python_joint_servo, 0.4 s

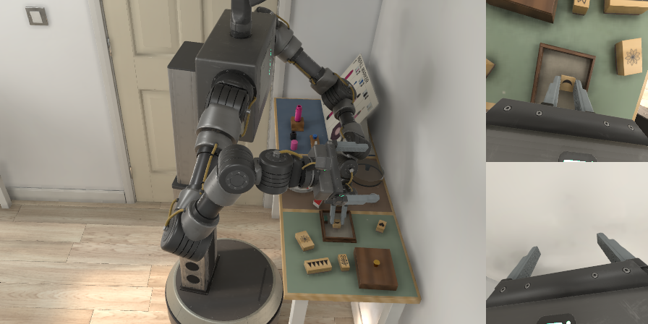R joints -9 65 69 128 -67 7 -59, 436 -498 615, 93 35 -12, 28 -87 -40, 110. L joints 55 0 -91 73 -54 -27 -112, 439 -99 39, 5 -35 -93, -99 -17 1, 26. Torso joints 909. Base. Camera 315 -1300 1285, -14 75 -65, 98 21 3
right.servo_j([-0.161, 1.142, 1.201, 2.226, -1.175, 0.122, -1.021])
right.gripper.move(0.110)
left.servo_j([0.952, 0.003, -1.593, 1.278, -0.944, -0.468, -1.957])
left.gripper.move(0.026)
torso.move(0.909)
base.move(0.000, 0.000, 0.000)

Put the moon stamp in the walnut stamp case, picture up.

left.servo_j([0.946, 0.002, -1.598, 1.268, -0.932, -0.465, -1.967])
left.gripper.move(0.000)
